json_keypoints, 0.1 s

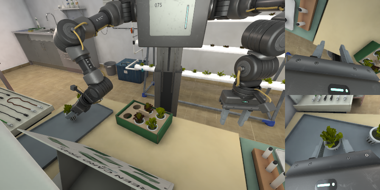R 467 -487 65, 14 -78 -61, -98 -17 0, 52. L 514 254 168, 0 1 -100, 4 -100 -1, 50. Base. Camera 926 27 533, -81 -20 -55, -21 98 -4
{"right": {"points": [450.8, -393.1, 138.1, 502.7, -480.7, 65.3, 432.1, -493.2, 65.3]}, "left": {"points": [514.3, 253.0, 288.4, 515.4, 219.5, 168.0, 512.8, 289.2, 168.7]}, "base": [0.0, 0.0, 0.000]}

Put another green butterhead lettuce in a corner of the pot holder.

{"right": {"points": [452.0, -392.2, 136.2, 502.1, -481.7, 64.8, 433.1, -493.2, 65.1]}, "left": {"points": [514.1, 252.5, 289.0, 515.2, 219.0, 168.7, 512.6, 288.6, 169.4]}}
